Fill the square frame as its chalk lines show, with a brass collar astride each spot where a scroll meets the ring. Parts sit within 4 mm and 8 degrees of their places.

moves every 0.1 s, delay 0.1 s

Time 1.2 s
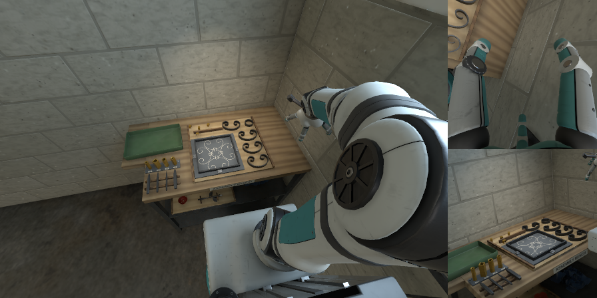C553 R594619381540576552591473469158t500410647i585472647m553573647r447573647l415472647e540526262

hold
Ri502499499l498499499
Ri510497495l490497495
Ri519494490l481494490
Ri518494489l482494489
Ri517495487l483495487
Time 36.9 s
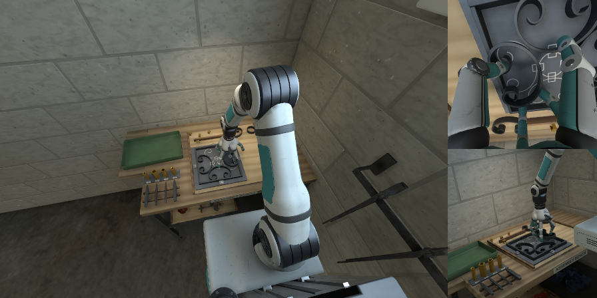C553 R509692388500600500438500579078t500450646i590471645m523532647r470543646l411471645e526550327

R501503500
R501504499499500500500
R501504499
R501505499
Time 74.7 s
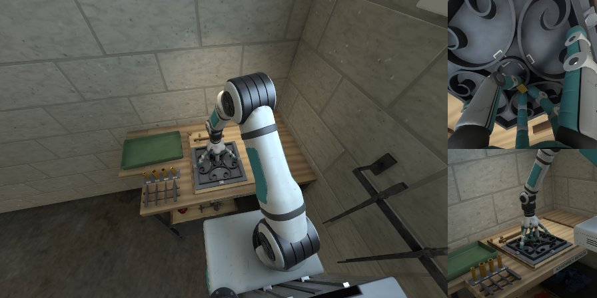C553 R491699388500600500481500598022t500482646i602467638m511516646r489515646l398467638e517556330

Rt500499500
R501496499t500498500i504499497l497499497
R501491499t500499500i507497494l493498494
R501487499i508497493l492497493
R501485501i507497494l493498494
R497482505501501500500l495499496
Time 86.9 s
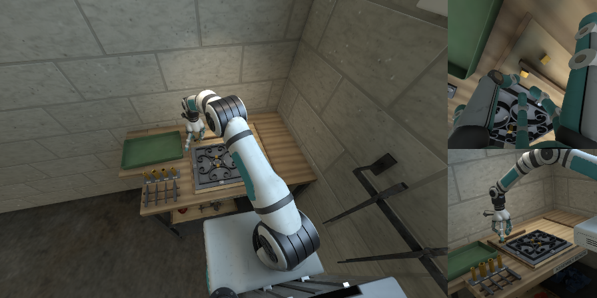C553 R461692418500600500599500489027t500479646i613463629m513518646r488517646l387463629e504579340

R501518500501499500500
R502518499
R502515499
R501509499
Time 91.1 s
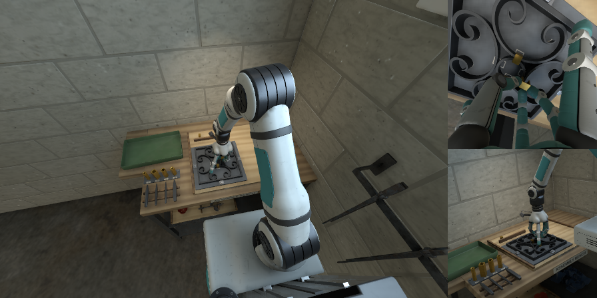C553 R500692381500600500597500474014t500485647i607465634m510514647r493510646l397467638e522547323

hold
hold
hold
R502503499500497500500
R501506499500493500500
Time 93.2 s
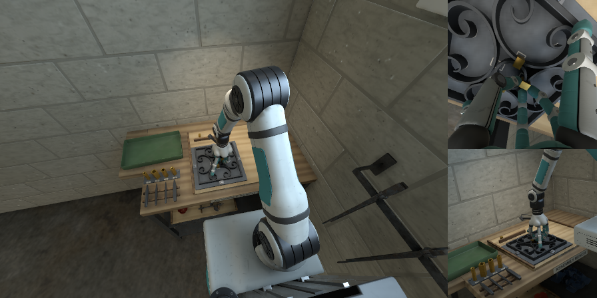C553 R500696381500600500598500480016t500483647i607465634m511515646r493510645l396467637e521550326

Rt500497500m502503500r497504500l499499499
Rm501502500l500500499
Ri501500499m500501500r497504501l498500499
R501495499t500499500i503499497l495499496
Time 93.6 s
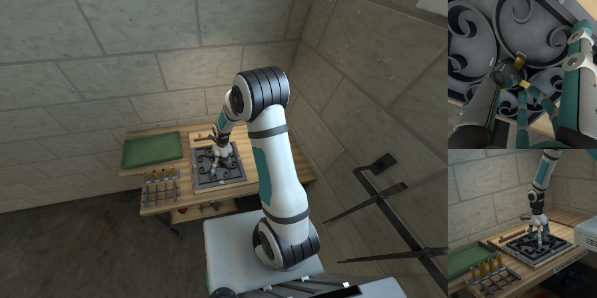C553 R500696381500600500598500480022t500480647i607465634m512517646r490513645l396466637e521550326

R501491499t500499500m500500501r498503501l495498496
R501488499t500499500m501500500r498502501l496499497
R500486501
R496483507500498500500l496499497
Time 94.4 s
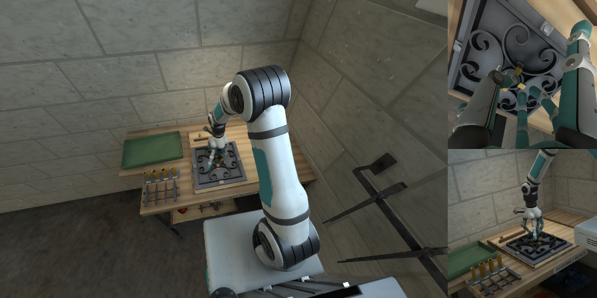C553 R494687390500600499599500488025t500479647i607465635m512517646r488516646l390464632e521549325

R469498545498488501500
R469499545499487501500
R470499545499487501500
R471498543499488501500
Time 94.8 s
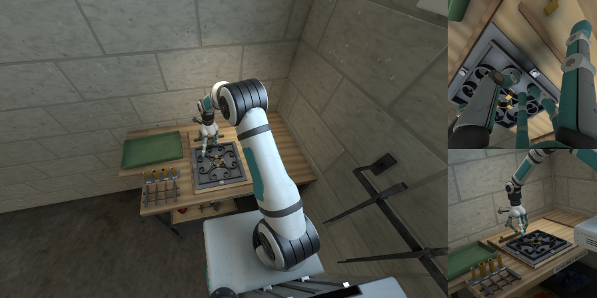C553 R480686409500600496600500507025t500479647i607465635m512517646r488516646l389464631e514562334

R473498540499489501500
R476499535499491501500
R480500529500493501500
R483500526500494501500
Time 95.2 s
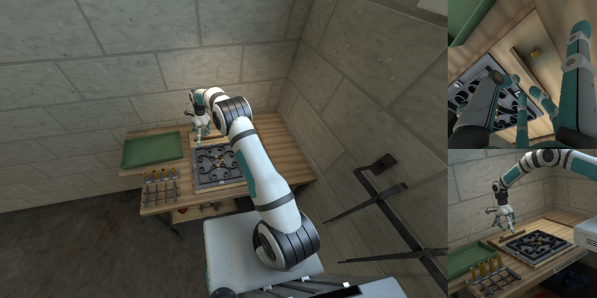C553 R469686425501600493598501522025t500479647i607465635m512517646r488516646l389464631e509581343

R485501523500495501500
R488506518500496501500
R492507511
R497504505
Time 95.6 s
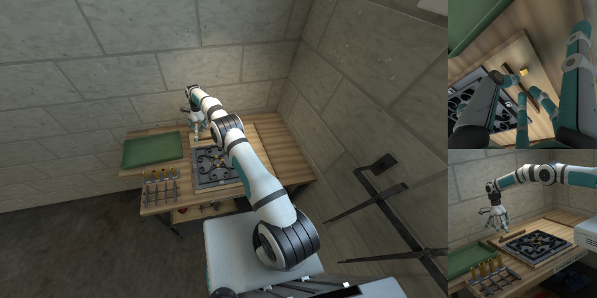C553 R463689434500600492596502528025t500479647i607465635m512517646r488516646l389464631e505606348

hold
hold
R502498498
hold
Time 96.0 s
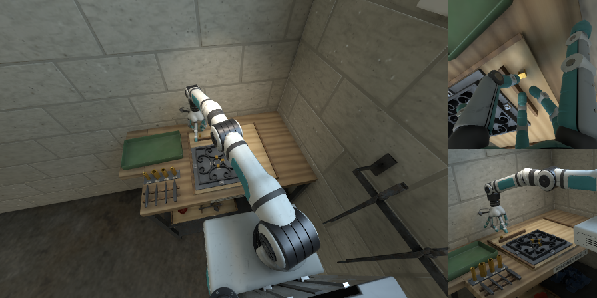C553 R462689435500600492596502528025t500479647i607465635m512517646r488516646l389464631e505608349

hold
R502506498
R502514498
R502519498
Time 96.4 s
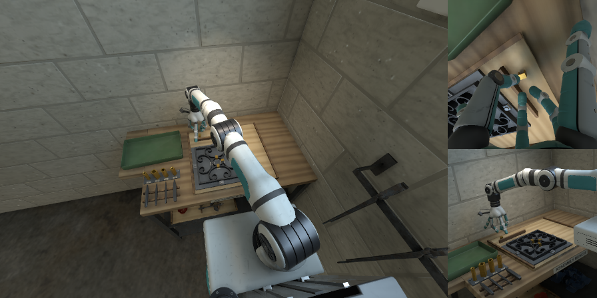C553 R462692435500600492596502528025t500479647i607465635m512517646r488516646l389464631e505610349

R502519498500501501500
R502518498
R502515498
R501508498
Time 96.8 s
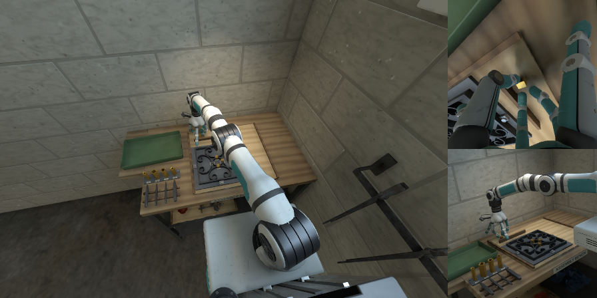C553 R462700435499600492596503527025t500479647i607465635m512517646r488516646l389464631e505616349

R501502498
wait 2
Rt500502500i506498494m499499500r501499500
Rt500505500m498497500r503497500
Rt500505500r503496500
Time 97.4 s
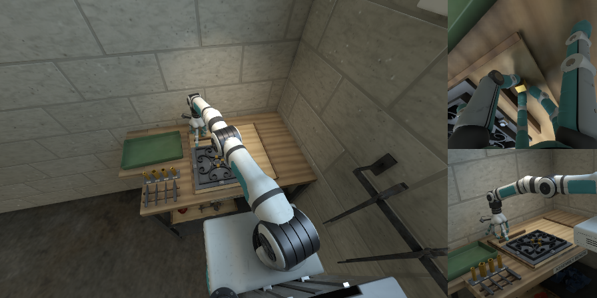C553 R462701435499600492596503527025t500480647i607465634m512517646r488516646l389464631e505617349

Rt500505500m497496500r503496500
Rm497496500r502497500
Rt500502500m497496500
Rt500503498i504499497m499499499r501498498l499500499
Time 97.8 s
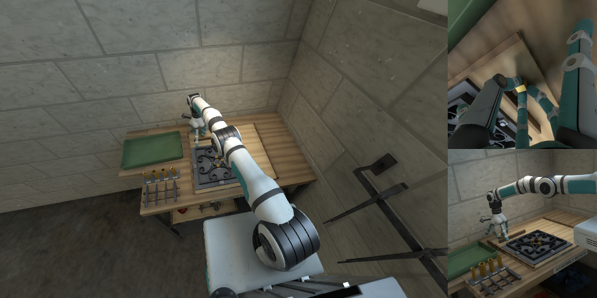C553 R462701435499600492596503527015t500485647i608465633m510513647r491512647l389464631e505617349

Ri502500499l501500501
Rt500505498i499500500m499498499r502497499l502501502
Ri497501502m499498499l503501502
Rr503496499
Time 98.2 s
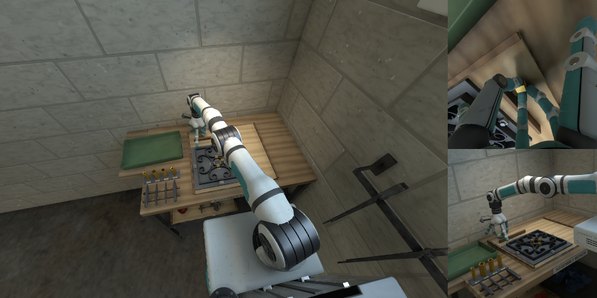C553 R462701435499600492596503527013t500487646i607465634m509512646r491512647l391465633e505617349

Rt500503499i501500499r503495498l502500501
Rm498499499r503495497l505501504
hold
hold
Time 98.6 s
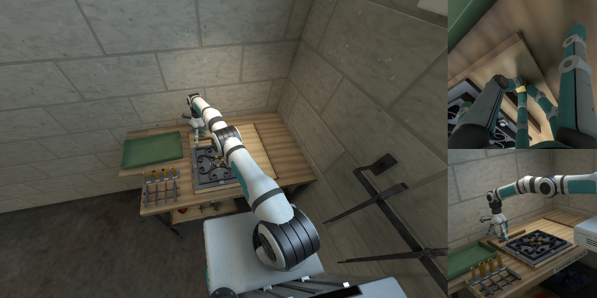C553 R462701435499600492596503527012t500487647i603467637m509512646r492512647l395466636e505617349

R502493498
R502487498r502496498l500500499
R502481499
R502481497500499500500l500501500
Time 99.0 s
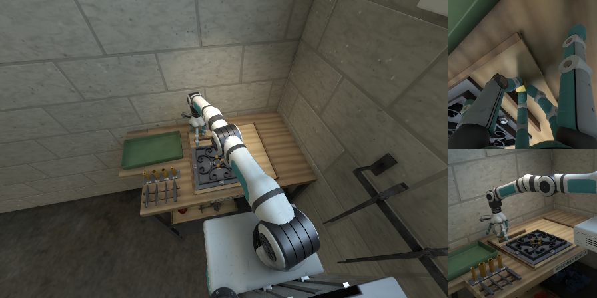C553 R462698435499600492596503527012t500487647i603467637m509512646r491512647l398467638e505612349

R504481492501494500500
R506483486501489500500
R508484483501486501500
R510489477500482501500
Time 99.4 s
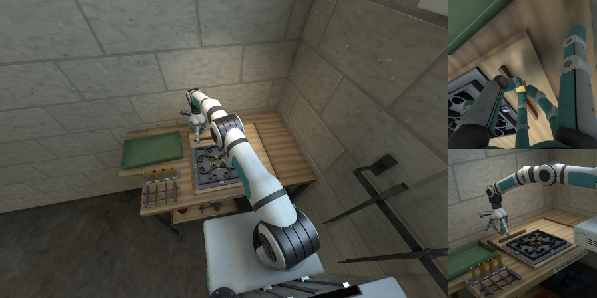C553 R464691432500600494593502538012t500487647i603467637m509512646r491512647l398467638e506595347

R513492471501477500500
R514494466501473500500m499500500r503496498
R516496462501468501500
R517498459501463501500
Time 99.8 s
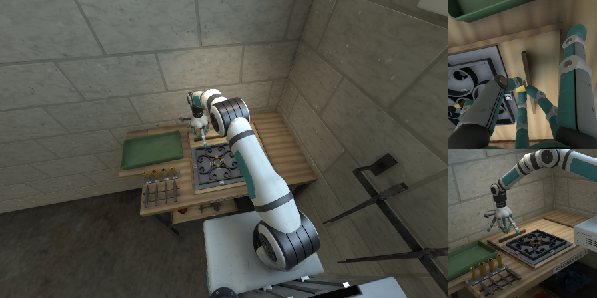C553 R468688421501600495577502563012t500487647i603467637m509512646r491512647l398467638e507579342

R518499458501461500500
R517499458500461499500
R518499457500460499500r503496497l500499500
R518499456500460499500t500502498l499499499
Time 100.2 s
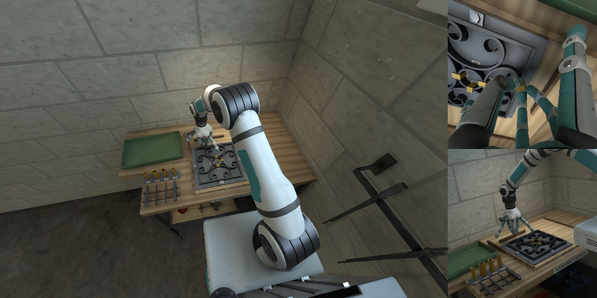C553 R476688402503600498525501597013t500487647i603467637m509512646r491512647l398467638e511560331

R519500454500462499500m499500500
R519501454500464499500t500503498
R516505463500472499500r503496497
R511510476499483499500
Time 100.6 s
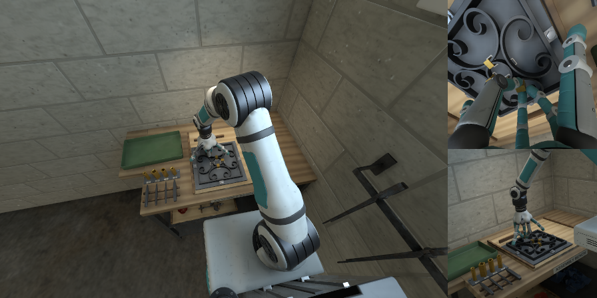C553 R483689383504600501470500595013t500487646i603467637m509512647r492512647l397466637e514550322

R506508489499492499500m498499499l501500501
R502503496r503496498
hold
hold
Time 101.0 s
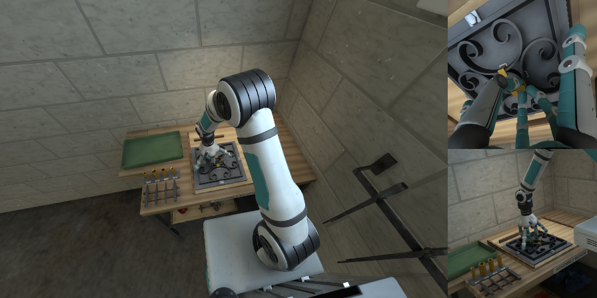C553 R485692379505600501460501592013t500487646i603467637m509512647r492512646l397466638e513550322

R501500499500497502500
R501502499499493503500
R502503499499492503500
R501503499499493503500
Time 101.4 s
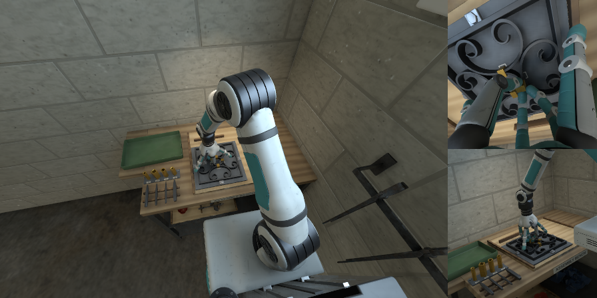C553 R485692379503600500454501589013t500487646i603467637m509512647r492512647l398467638e514550323

R501503499500495502500
R501504499500498501500
R501504499
R501503499
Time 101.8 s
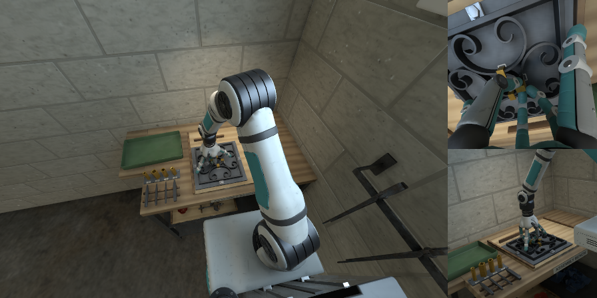C553 R485694379500600500449500586013t500487646i603467637m509512646r492512647l398467638e514551324

R501503499
R501503499
hold
hold
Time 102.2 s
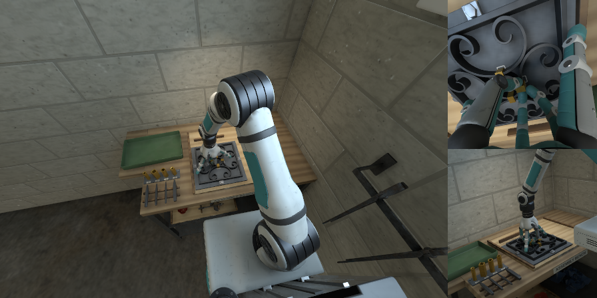C553 R485696379500600500449500586012t500487646i603467637m508512646r492512647l398467638e514552324

hold
Rt500502500i502499499m500499500r501498499
Rt500499500i501500500m500499500r500499500
Rm500501500r500501500
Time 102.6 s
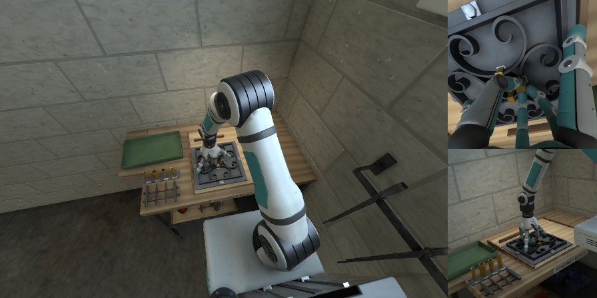C553 R485696379500600500449500586013t500487647i604466637m509512647r492512647l398467638e513552324

Rm500501500r499501500
Rt500499500m501502500
Rr499502500
Rt500494500m503504500r497505500l499500500
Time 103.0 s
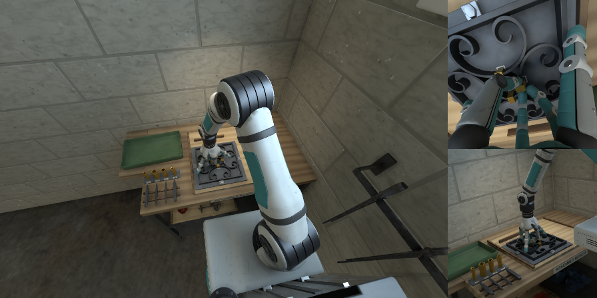C553 R485696379500600500449500586015t500485647i603467638m509514647r491513647l398467638e513552324

Rt500493500i506498495m502503500r496505500l494498496
Rt500493500i508497493r497503500l492498494
Rr499501500l495499495
R501495499i507497494l496499497
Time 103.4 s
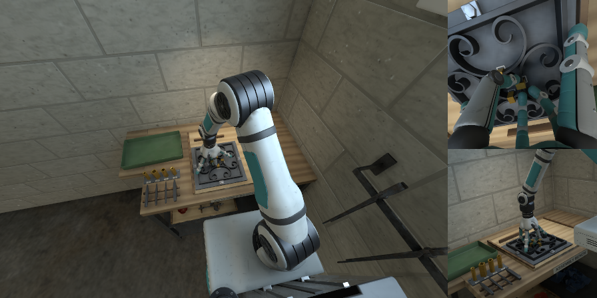C553 R485696379500600500449500586026t500478646i606466635m512516647r488517646l392465634e513552324

R501491499i506498494m500499500l496498496
R501486499t500504499i503499497m498497499r501498499l499500499
R501481499m499498499l502501502
R501476500502500501500t500499500m501502500r499501500l502501501
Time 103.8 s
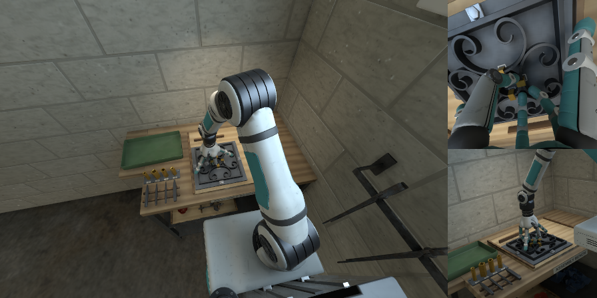C553 R485692379500600500449500586024t500479646i608465633m511515646r488516646l390464631e515549322

R500473500504500503500t500490501m507509501r494508501l499499499
R498470499509499505500t500486501i502499498m509513501r491512501l496499497
R497470499513499507500t500489500m508511500l496499497
R497473498515499508500t500494500
